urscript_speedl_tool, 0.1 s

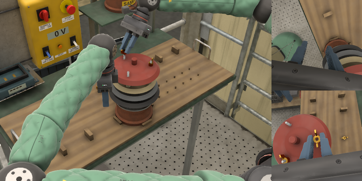R -32 737 1081, -43 77 -47, -74 -1 67, 17. L -95 789 857, 0 100 0, -10 0 100, 46. Base. Camera 1043, 1 66 75, 100 -1 0

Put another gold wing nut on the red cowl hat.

speedl(in_tool([-0.012, 0.003, -0.004, 0.00, 0.00, 0.00]), a=5) # right
rq_move(255) # right
speedl(in_tool([0.000, 0.000, 0.000, 0.00, 0.00, 0.00]), a=5) # left
rq_move(148) # left
set_base([0.000, 0.000, 0.00])
